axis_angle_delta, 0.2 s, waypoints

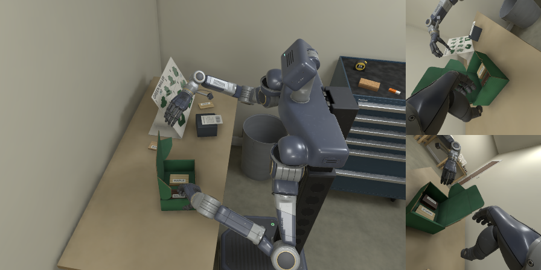R 517 -213 242, 44 31 -84, 15 90 41, 78, tips 15 1 124, 21 93 126, 4 93 126, -13 94 122, -27 92 108. L 435 162 125, 52 -12 -85, -1 99 -15, 41, tips 15 -19 124, 21 -75 125, 4 -75 126, -13 -76 122, -28 -78 109. Base. Camera 349 968 1241, 2 -74 -68, -100 -5 2

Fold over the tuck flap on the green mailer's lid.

right position: 0.4 0.9 3.6; rotation: -0.02 0.51 -0.86 14.0; gripper: 7.9; thumb: 0.0 -0.1 0.0; index: 0.0 0.0 0.0; middle: 0.0 0.0 0.0; ring: 0.0 0.0 0.0; little: 0.0 0.1 0.0
left position: -0.4 -2.8 -0.8; rotation: 0.78 0.48 0.40 1.1; gripper: 4.2; thumb: 0.0 0.0 0.0; middle: 0.0 -0.1 0.0
base: 0.0 0.0 0.0
